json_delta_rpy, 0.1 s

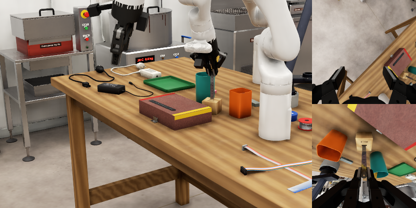R 262 116 158, -15 -48 -86, 96 -29 0, 12. L 472 569 302, 25 -24 -94, -3 -97 25, 85. Camera 180 1743 533, 16 -94 -29, -99 -16 -3

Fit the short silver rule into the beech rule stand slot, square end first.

{"right": {"position": {"x": 0.1, "y": -0.5, "z": -1.0}, "grip": 0.00}}
